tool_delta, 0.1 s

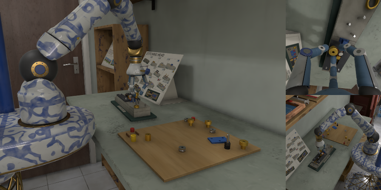R -36 263 1115, 0 100 -1, -99 0 -16, 31, tips 0 -23 147, 21 12 147, -20 12 147. Base. Camera 351, 0 24 97, 100 1 0

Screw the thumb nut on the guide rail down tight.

R500500502500500459490t500506500i495497500m505497500
